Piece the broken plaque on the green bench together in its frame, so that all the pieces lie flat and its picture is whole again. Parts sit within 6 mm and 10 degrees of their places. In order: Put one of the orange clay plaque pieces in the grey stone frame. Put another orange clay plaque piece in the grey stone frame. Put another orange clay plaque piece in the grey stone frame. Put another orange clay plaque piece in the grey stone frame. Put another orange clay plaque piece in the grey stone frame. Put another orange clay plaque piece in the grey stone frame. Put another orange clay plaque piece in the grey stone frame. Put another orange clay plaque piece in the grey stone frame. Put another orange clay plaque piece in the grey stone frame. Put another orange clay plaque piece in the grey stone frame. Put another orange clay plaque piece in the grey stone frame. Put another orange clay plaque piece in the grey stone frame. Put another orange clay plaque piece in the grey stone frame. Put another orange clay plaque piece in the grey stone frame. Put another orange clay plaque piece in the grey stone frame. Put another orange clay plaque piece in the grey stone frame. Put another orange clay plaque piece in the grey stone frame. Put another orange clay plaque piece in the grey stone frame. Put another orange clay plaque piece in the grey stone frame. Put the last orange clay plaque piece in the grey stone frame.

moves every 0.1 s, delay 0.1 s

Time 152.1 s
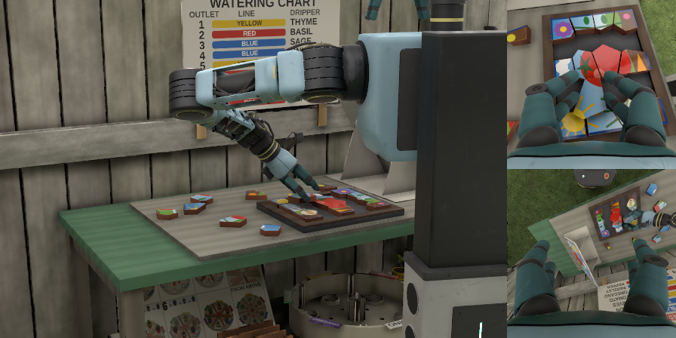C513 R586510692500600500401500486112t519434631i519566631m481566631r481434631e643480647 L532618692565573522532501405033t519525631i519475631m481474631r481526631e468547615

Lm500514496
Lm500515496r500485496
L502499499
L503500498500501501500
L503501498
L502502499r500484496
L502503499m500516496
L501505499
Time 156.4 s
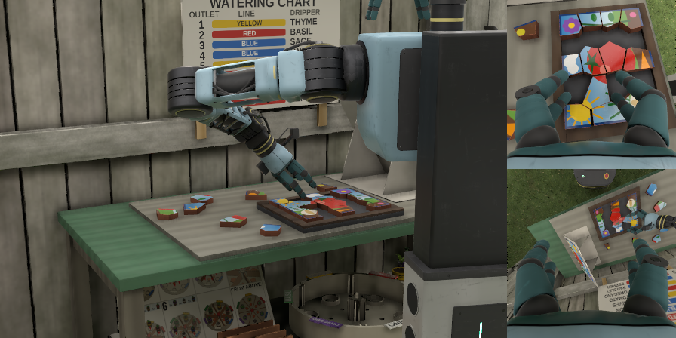C513 R586510692500600500401500486112t519434631i519566631m481566631r481434631e643480647 L524616695559576525539500408064t519540631i519460631m481460631r481540631e467545614

L432500528495482510500
L431500528495481509500
L431500528494481509500
L431500529493480509500
L432501529493481509500
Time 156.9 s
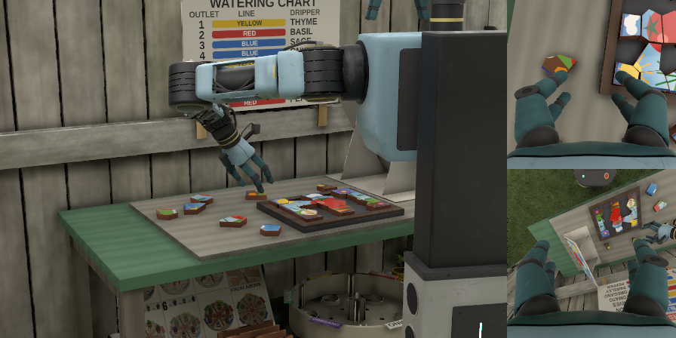C513 R586510692500600500401500486112t519434631i519566631m481566631r481434631e643479647 L494616708542585532562499422064t519540631i519460631m481459631r481540631e469544619

L436505527493482508500
L443509524494484507500
L457511517496488506500
L472511511497492505500
L486509505
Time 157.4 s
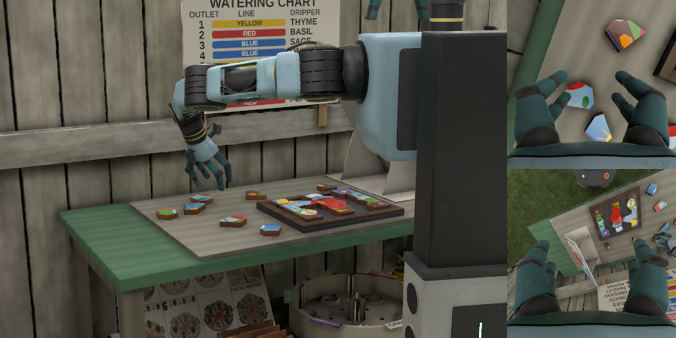C513 R586511693500600500401500486112t519434631i519566631m481566631r481434631e643479647 L469619719527591531578498438064t519540631i519460631m481459631r481540631e477547632

L495507502
hold
L501501499500499501500
hold
hold
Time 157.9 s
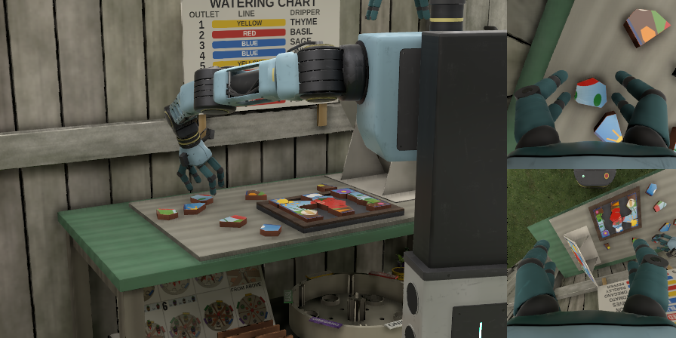C513 R586510692500600500401500486112t519434631i519566631m481566631r481434631e643479647 L466622720524592531580500440064t519540631i519460631m481459631r481540631e479548634

hold
L501505499
L501510500501499500500
L501513500
L502511500t500495500i500505500m500506500r500495500
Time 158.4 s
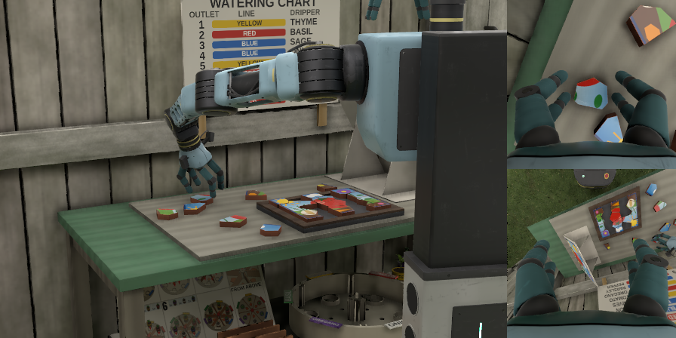C513 R586510692500600500401500486112t519434631i519566631m481566631r481434631e643479647 L466625720524592532581500441064t519540631i519460631m481459631r481540631e480550635

L501508499
Lt500495500i500505500r500495500
L502501499t500499500i500501500m500501500r500499500
Lt500497500i500505500m500505500r500494500
Lt500493499i500511499m500512499r500488499
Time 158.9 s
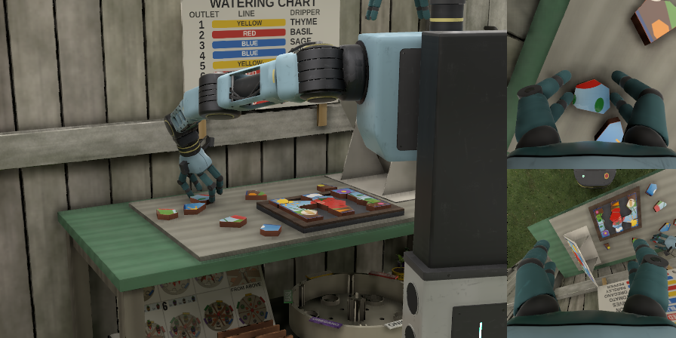C513 R586510692500600500401500486112t519434631i519566631m481566631r481434631e643479647 L466627720523592532581500441054t519535631i519465631m481464631r481536631e482552636

Lt500489498i500517497m500518497r500482497
L501497498
L501494498t500504501i500494501m500502500r500498500
L501489498m500503500r500497500
L503484498500499500500
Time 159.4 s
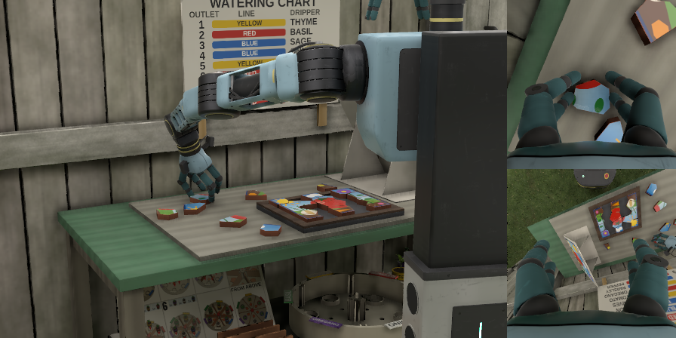C513 R586511693500600500401500486112t519434631i519566631m481566631r481434631e643479647 L466626720523592532581500441042t519530631i519472630m481465631r481535631e481551635

L508480498500494501500r500495500
L516479497499486500500m500505500
L529479495499473500500r500494500e480473478
L542480493500461500500m500506500
L552486491501453500500m500507500r500494500
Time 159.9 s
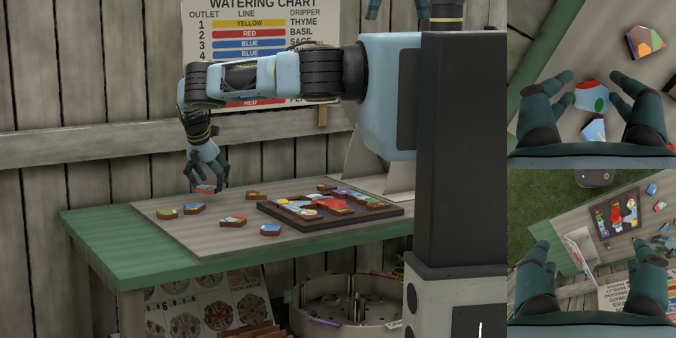C513 R586510692500600500401500486112t519434631i519566631m481566631r481434631e644479647 L471619720515592535591501459048t519532631i519468631m481465631r481535631e475545629

L556492490501450499500r500493499
L557497490501449498500m500508499
L556499491501449499500r500492499
L554499490500448500500m500508499
L554498490500448500500m500509499r500491499
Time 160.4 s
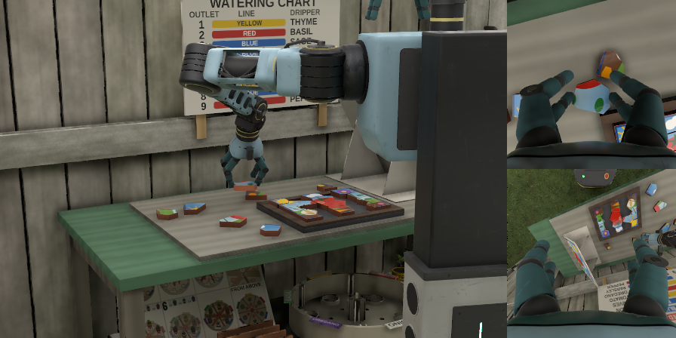C513 R586510692500600500401500486112t519434631i519566631m481566631r481434631e643479647 L494617716488592537595500531048t519533631i519468631m481465632r481535632e474536629

L555498488500448500500
L556499487500448500500m500510498e539503540
L557499486500448500500r500490498e545504540
L558499486500448500500m500510498
L558499486499448500500m500510498r500489498
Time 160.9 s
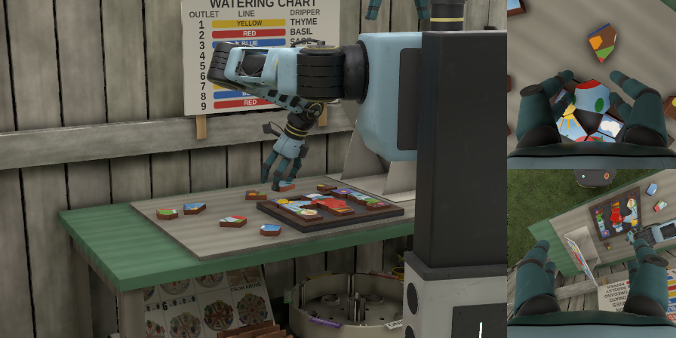C513 R586510692500600500401500486112t519434631i519566631m481566631r481434631e643479647 L516616710466592519546499589049t519533631i519468631m481466631r481535631e488536644

L559499486499449500500m500511498
L560500485499449500500r500488498
L560500485500450500500m500512498
L556499486500452500500
L550499487500457500500r500487498
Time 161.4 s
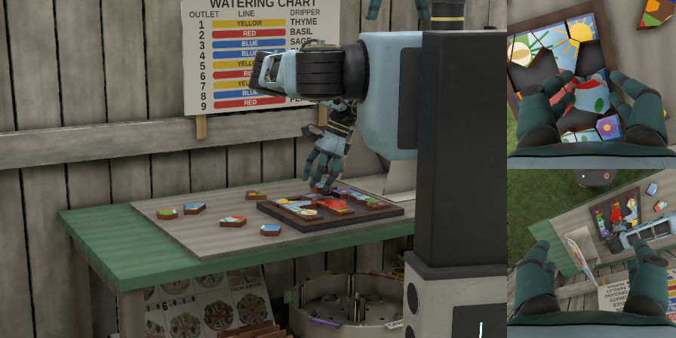C513 R586510692500600500401500486112t519434631i519566631m481566631r481434631e643479647 L544616703463592486465500594049t519533631i519468631m481466631r481535631e514543657

L538502490500467500500m500513498
L526506493500478500500
L514507496500489500500r500486498
L506506498m500514498
hold
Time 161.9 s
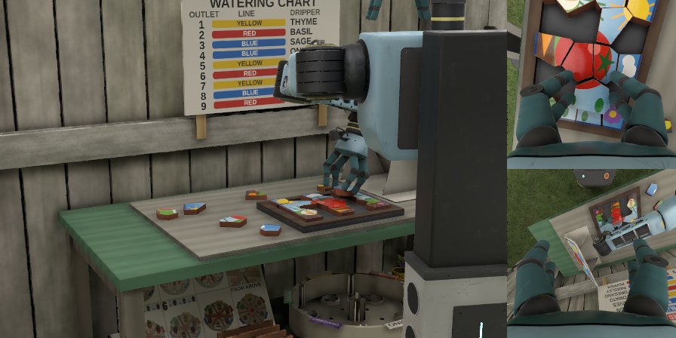C513 R586510692500600500401500486112t519434631i519566631m481566631r481434631e644479647 L555619700469592475437500578048t519533631i519468631m481466631r481534631e523547658

Lr500485497
Lm500515498
Lr500484497
Lm500516498
hold
Lr500484497
Lm500517497
Lr500483497
hold
Lm500518497
L499500498r500482497
Lm500518496
Lm500519496
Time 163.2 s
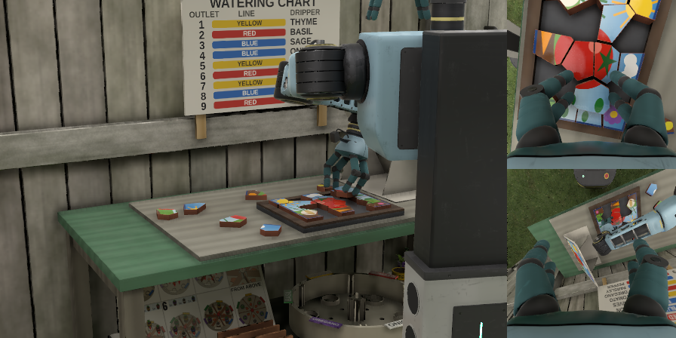C513 R586510692500600500401500486112t519434631i519566631m481566631r481434631e644479647 L555619700469592475437500578048t519533631i519468631m481466631r481534631e523547658

Lr500481497
hold
Lm500519496
Lr500480496
Lm500520496
L499500498500499499500
L499501498r500479496
L499502498m500521495
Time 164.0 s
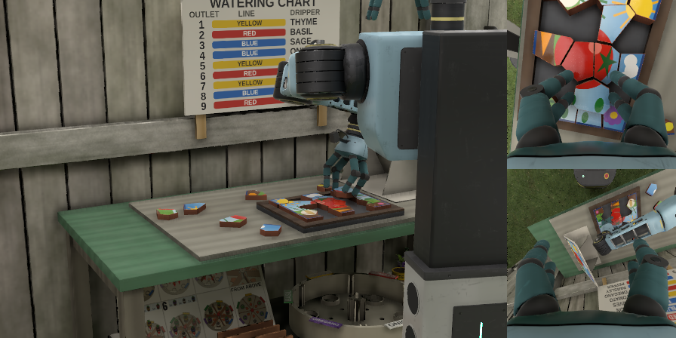C513 R586510692500600500401500486112t519434631i519566631m481566631r481434631e644479647 L555619700470592475437500577048t519533631i519468631m481466631r481534631e523547658

L500503499500500499500
L500505499
L500506499r500478495
L500506499m500521495
L500506498m500522495
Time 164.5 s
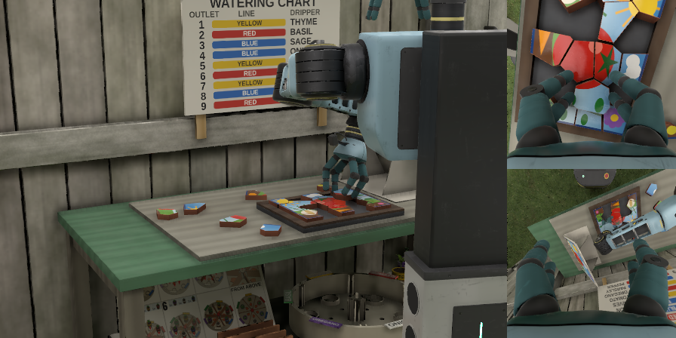C513 R586510692500600500401500486112t519434631i519566631m481566631r481434631e644479647 L555621700471592475436501577048t519533631i519468631m481466631r481534631e523548658

L500506498r500477495
L500505498
L500504499
hold
L500501499m500523494r500476494
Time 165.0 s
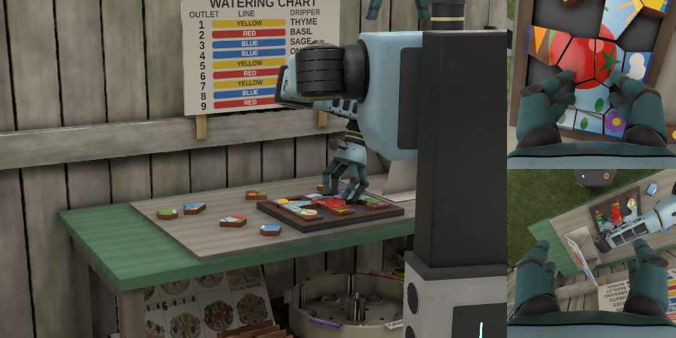C513 R586510692500600500401500486112t519434631i519566631m481566631r481434631e644479647 L555624700471592475437501577048t519533631i519468631m481466631r481534631e524550658

hold
hold
Lt500508500i500492500m500516496r500483496
Lt500510500i500490500m500512498r500487497
Lm500511498r500488498
Lm500510498r500490498
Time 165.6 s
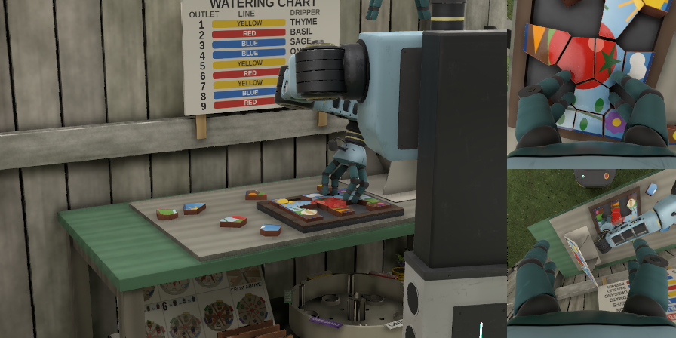C513 R586510692500600500401500486112t519434631i519566631m481566631r481434631e644479647 L555624700471592475437501577063t519540631i519461631m481466631r481534631e524550658

Lm500508499r500491499
Lm500507499r500493499
Lm500505499r500494499
Lm500504500r500496500
Lm500503500r500497500
Lm500501500r500499500
Lm500501500r500499500
Lm500499500r500501500
Lm500498500r500502500
Lm500497500r500503500
Lm500496500r500505500
Lm500495500r500505500
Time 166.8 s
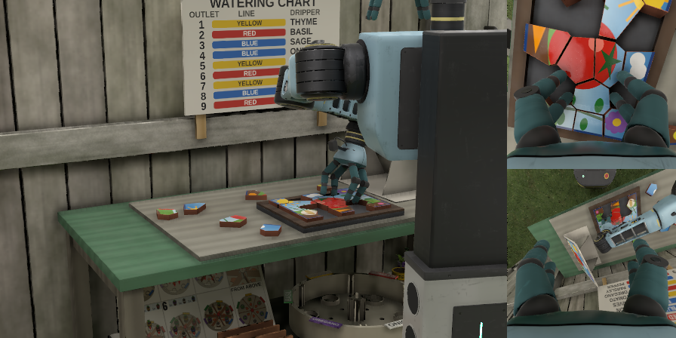C513 R586510692500600500401500486112t519434631i519566631m481566631r481434631e644479647 L555624700471592475437501577068t519542631i519458631m481463631r481537631e524550658

Lr500504500
hold
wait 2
L500499499
L500495499
L500491499
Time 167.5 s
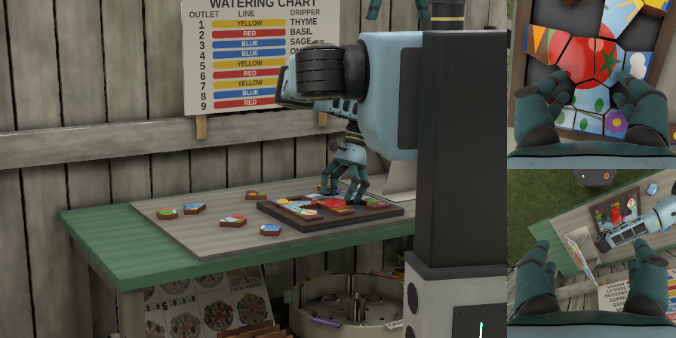C513 R586510692500600500401500486112t519434631i519566631m481566631r481434631e644479647 L555624700471592475437501577068t519542631i519458631m481458631r481542631e524550658

L500485499
L498482498t500499500i500501500m500501500r500499500
L490482498500502500500t500495500i500507500m500507500r500493500
L477485497500503500500t500499500i500501500m500501500r500499500
L456490496500506500500t500495500i500507500m500508500r500492500
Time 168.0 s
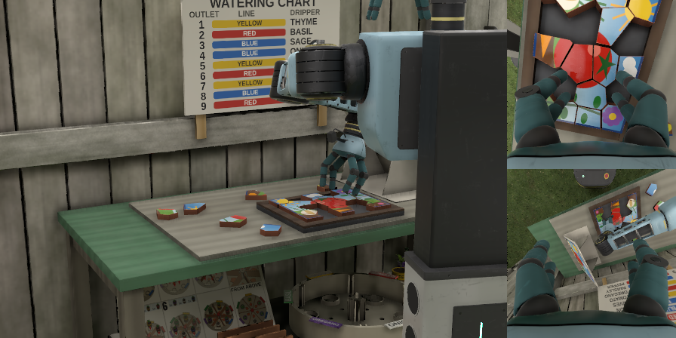C513 R586510692500600500401500486112t519434631i519566631m481566631r481434631e644479647 L552617700471592476438501578062t519540631i519461631m481461631r481539631e519546658

L438495494500509501500t500499500i500499500m500499500r500501500
L427498493500511501500i500499500m500499500r500501500
L423500493499511501500t500501500
L423499493499511500500t500501500
L424499493499511500500
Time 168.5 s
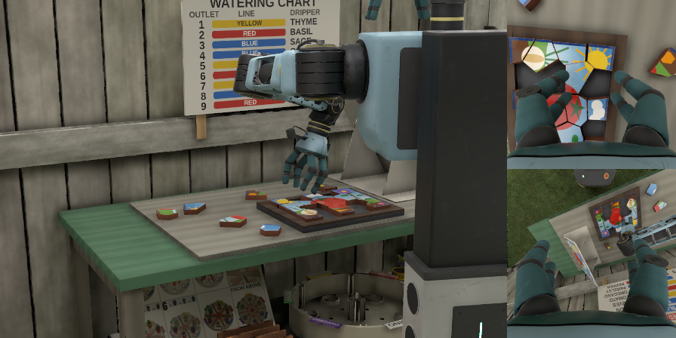C513 R586510692500600500401500486112t519434631i519566631m481566631r481434631e644479647 L525617698467592480449501586061t519538631i519461631m481461631r481539631e501543652

L424499493500512501500
L424499493500512501500
L424499493500512501500
L424499493500511501500
L424499494501511501500e476493473
